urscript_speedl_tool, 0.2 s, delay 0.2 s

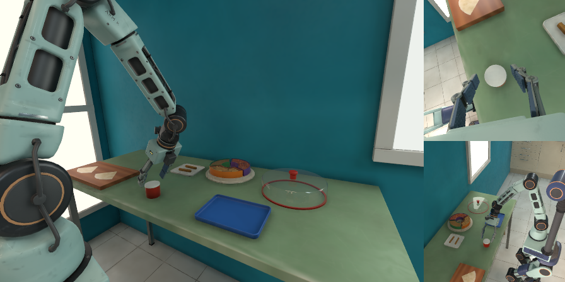R -235 282 683, -45 81 38, 65 0 76, 80. Base. Camera 359, -1 22 98, 100 5 0

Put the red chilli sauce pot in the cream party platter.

speedl(in_tool([-0.002, 0.000, 0.008, 0.00, 0.00, 0.00]), a=5)
rq_move(120)
set_base([0.000, 0.000, 0.00])
